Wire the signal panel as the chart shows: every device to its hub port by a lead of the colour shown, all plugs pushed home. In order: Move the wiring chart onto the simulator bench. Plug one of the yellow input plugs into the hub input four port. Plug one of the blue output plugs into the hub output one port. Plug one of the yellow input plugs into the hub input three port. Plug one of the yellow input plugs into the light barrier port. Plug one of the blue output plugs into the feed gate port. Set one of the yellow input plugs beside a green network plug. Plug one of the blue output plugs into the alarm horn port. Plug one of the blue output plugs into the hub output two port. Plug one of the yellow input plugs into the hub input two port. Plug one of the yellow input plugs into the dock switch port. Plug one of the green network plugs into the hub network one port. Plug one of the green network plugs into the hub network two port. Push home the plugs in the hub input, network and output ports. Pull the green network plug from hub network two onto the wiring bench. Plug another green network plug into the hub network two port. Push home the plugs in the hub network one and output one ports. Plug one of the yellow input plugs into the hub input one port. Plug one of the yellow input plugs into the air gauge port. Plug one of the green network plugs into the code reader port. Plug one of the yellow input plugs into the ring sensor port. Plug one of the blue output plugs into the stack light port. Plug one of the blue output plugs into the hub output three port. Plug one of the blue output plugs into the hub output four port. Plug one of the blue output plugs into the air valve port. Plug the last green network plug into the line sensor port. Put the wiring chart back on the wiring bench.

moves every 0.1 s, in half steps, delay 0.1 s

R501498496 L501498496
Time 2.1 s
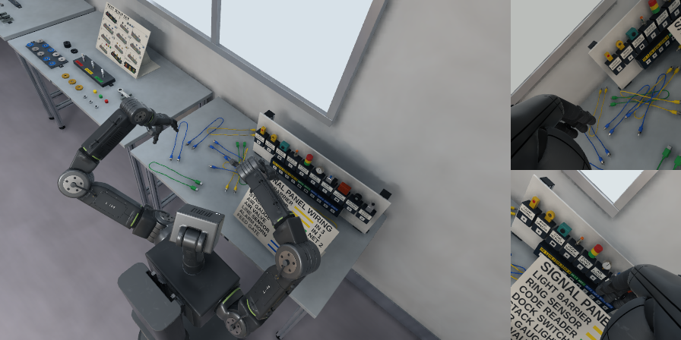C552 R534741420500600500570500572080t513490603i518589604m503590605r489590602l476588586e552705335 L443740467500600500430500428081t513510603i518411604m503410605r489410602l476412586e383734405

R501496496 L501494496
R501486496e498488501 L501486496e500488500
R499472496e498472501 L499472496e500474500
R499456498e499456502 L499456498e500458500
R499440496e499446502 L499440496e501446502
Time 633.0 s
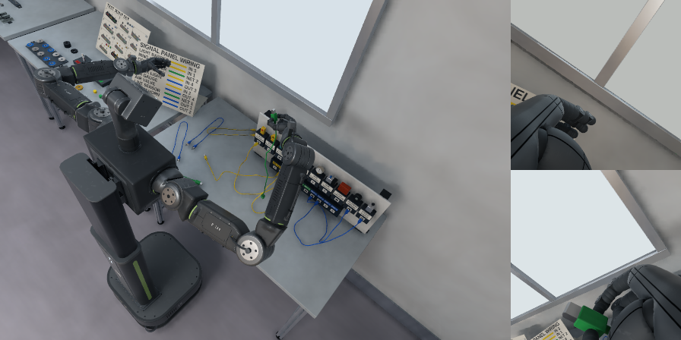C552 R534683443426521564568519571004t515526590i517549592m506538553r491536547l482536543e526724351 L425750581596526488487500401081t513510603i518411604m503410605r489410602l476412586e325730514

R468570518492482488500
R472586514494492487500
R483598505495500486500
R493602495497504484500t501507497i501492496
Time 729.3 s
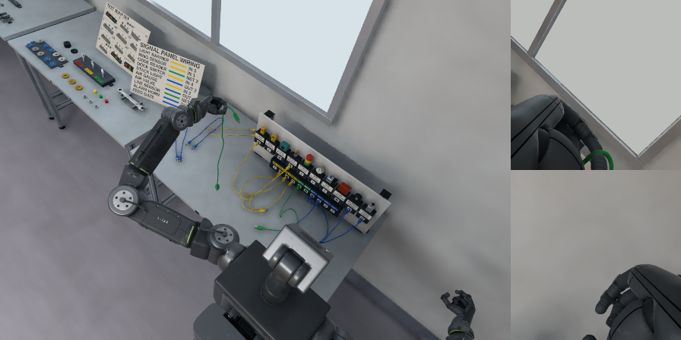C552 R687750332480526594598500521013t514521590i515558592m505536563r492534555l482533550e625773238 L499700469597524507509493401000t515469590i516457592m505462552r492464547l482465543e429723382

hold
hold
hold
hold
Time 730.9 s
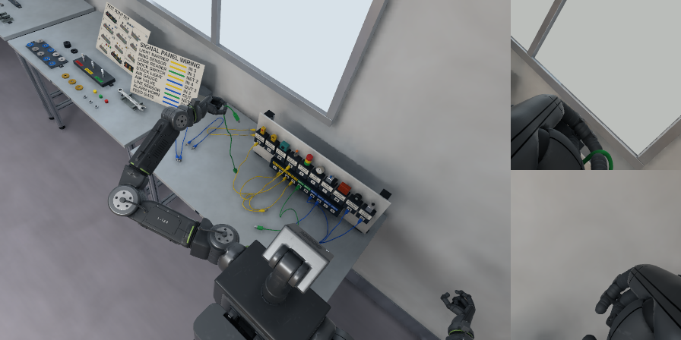C552 R687750332480526594598500521013t514521590i515558592m505536563r492534555l482533550e625773238 L499700469597524507509493401000t515469590i516457592m505462552r492464547l482465543e429723382

hold
hold
hold
hold
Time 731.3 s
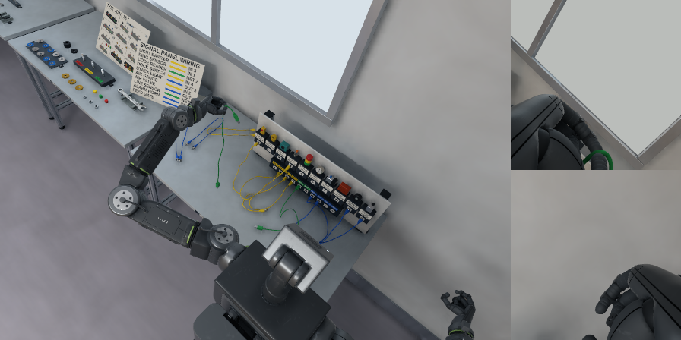C552 R687750332480526594598500521013t514521590i515558592m505536563r492534555l482533550e625773238 L499700469597524507509493401000t515469590i516457592m505462552r492464547l482465543e429723382

hold
hold
hold
hold
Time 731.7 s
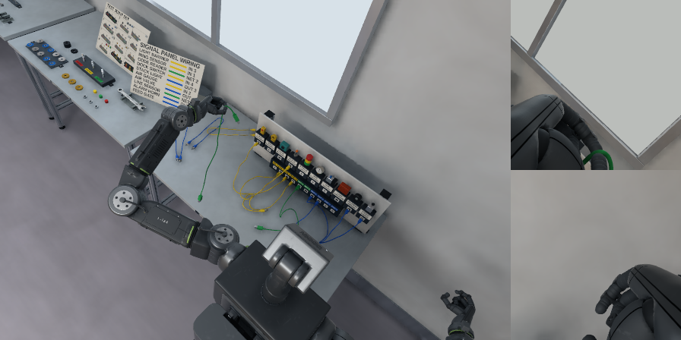C552 R687750332480526594598500521013t514521590i515558592m505536563r492534555l482533550e625773238 L499700469597524507509493401000t515469590i516457592m505462552r492464547l482465543e429723382

hold
hold
hold
hold
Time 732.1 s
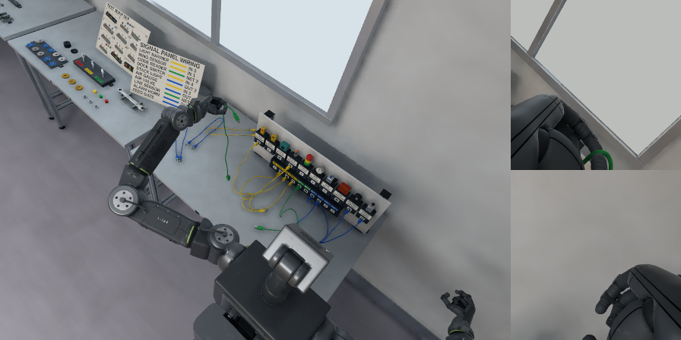C552 R687750332480526594598500521013t514521590i515558592m505536563r492534555l482533550e625773238 L499700469597524507509493401000t515469590i516457592m505462552r492464547l482465543e429723382

hold
hold
hold
hold
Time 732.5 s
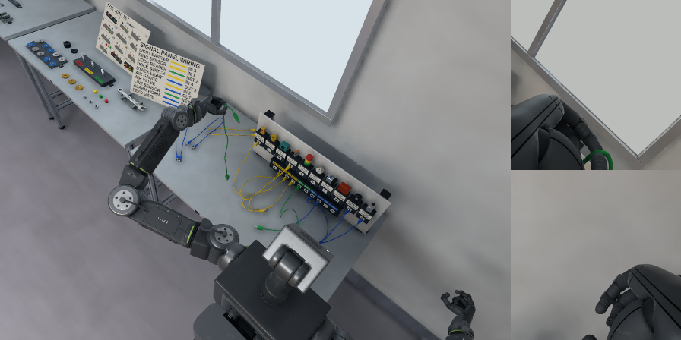C552 R687750332480526594598500521013t514521590i515558592m505536563r492534555l482533550e625773238 L499700469597524507509493401000t515469590i516457592m505462552r492464547l482465543e429723382

hold
hold
hold
hold
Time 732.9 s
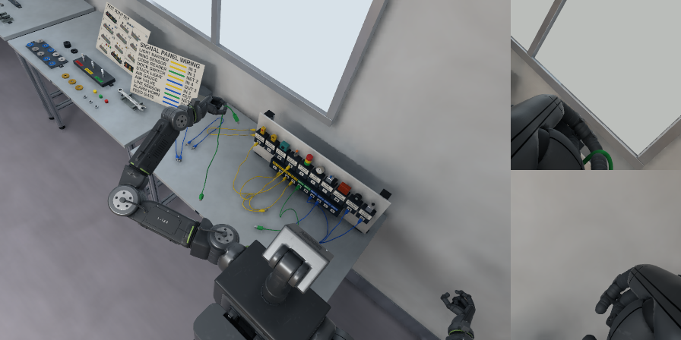C552 R687750332480526594598500521013t514521590i515558592m505536563r492534555l482533550e625773238 L499700469597524507509493401000t515469590i516457592m505462552r492464547l482465543e429723382

hold
hold
hold
hold
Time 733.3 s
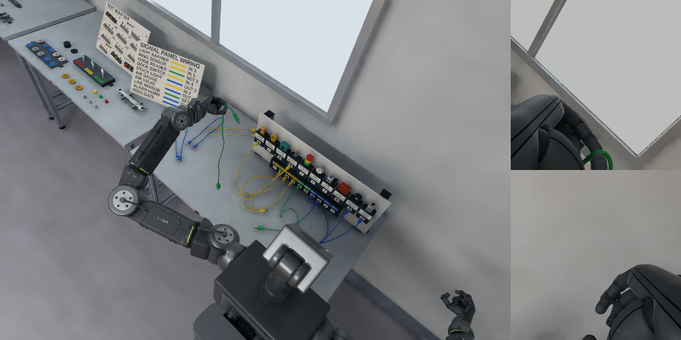C552 R687750332480526594598500521013t514521590i515558592m505536563r492534555l482533550e625773238 L499700469597524507509493401000t515469590i516457592m505462552r492464547l482465543e429723382

hold
hold
hold
hold
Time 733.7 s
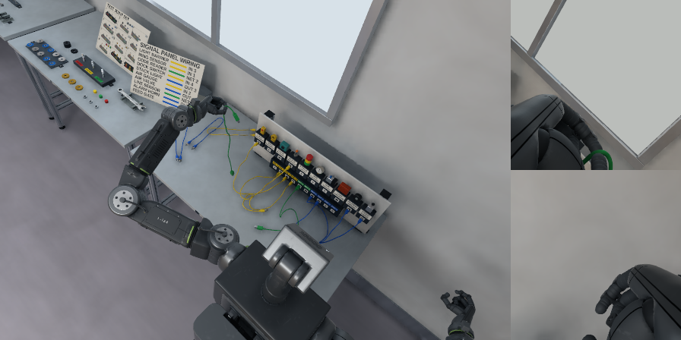C552 R687750332480526594598500521013t514521590i515558592m505536563r492534555l482533550e625773238 L499700469597524507509493401000t515469590i516457592m505462552r492464547l482465543e429723382

hold
hold
hold
hold
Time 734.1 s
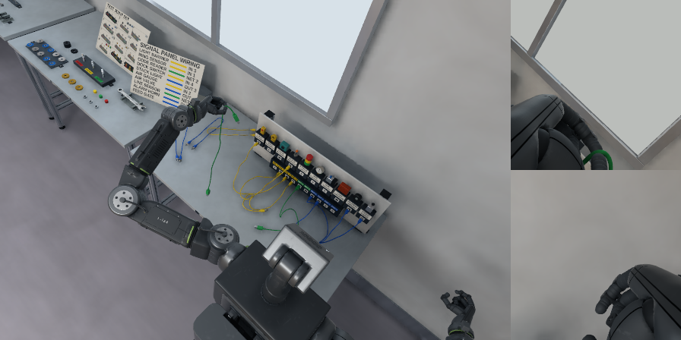C552 R687750332480526594598500521013t514521590i515558592m505536563r492534555l482533550e625773238 L499700469597524507509493401000t515469590i516457592m505462552r492464547l482465543e429723382

hold
hold
hold
hold
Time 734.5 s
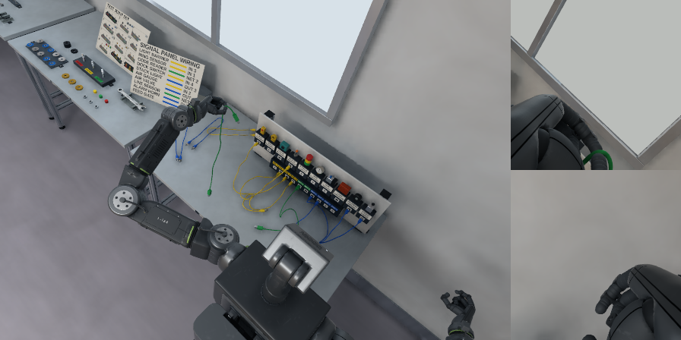C552 R687750332480526594598500521013t514521590i515558592m505536563r492534555l482533550e625773238 L499700469597524507509493401000t515469590i516457592m505462552r492464547l482465543e429723382

hold
hold
hold
hold
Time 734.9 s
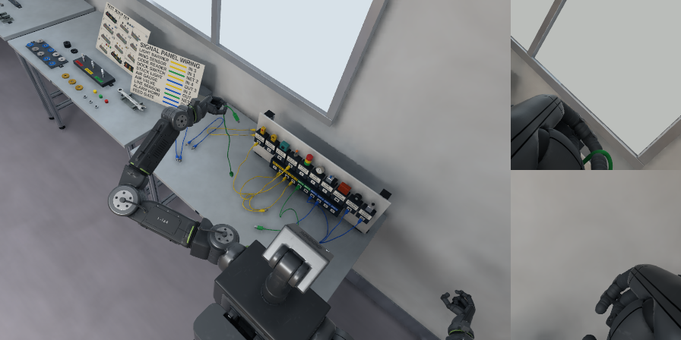C552 R687750332480526594598500521013t514521590i515558592m505536563r492534555l482533550e625773238 L499700469597524507509493401000t515469590i516457592m505462552r492464547l482465543e429723382

hold
hold
hold
hold
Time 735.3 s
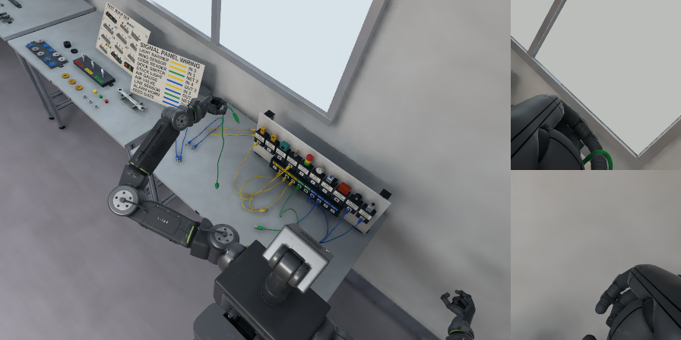C552 R687750332480526594598500521013t514521590i515558592m505536563r492534555l482533550e625773238 L499700469597524507509493401000t515469590i516457592m505462552r492464547l482465543e429723382

hold
hold
hold
hold
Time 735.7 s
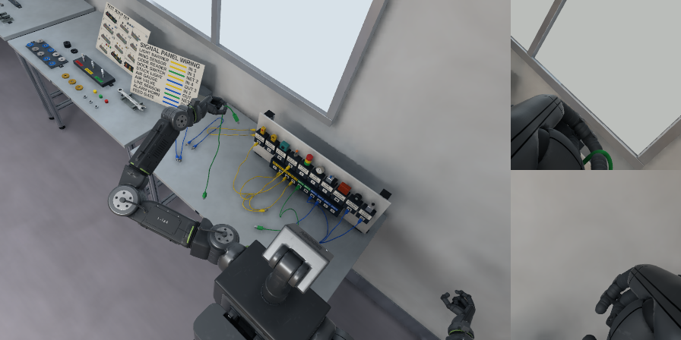C552 R687750332480526594598500521013t514521590i515558592m505536563r492534555l482533550e625773238 L499700469597524507509493401000t515469590i516457592m505462552r492464547l482465543e429723382

hold
hold
hold
hold
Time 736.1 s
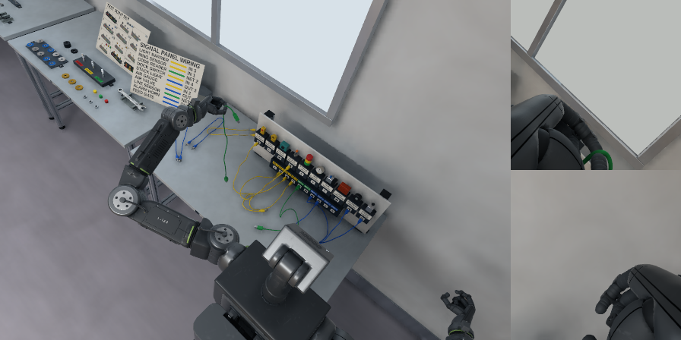C552 R687750332480526594598500521013t514521590i515558592m505536563r492534555l482533550e625773238 L499700469597524507509493401000t515469590i516457592m505462552r492464547l482465543e429723382

hold
hold
hold
hold
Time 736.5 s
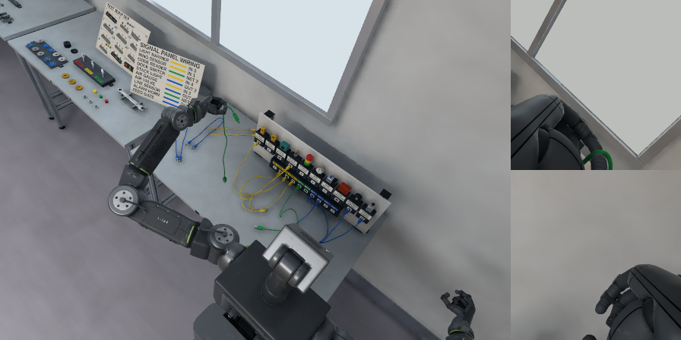C552 R687750332480526594598500521013t514521590i515558592m505536563r492534555l482533550e625773238 L499700469597524507509493401000t515469590i516457592m505462552r492464547l482465543e429723382

hold
hold
hold
hold
